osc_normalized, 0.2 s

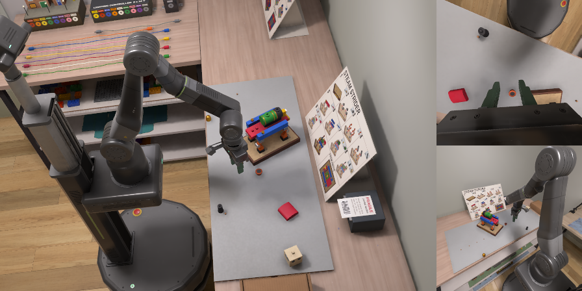R 478 -93 133, 0 0 -100, -44 90 0, 38. Base. Camera 524 -1143 1548, -6 63 -77, 99 -5 -12

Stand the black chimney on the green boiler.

[-0.195, -0.262, -0.164, 0.000, 0.000, 0.000, 0.31, 0.000, 0.000, 0.000]
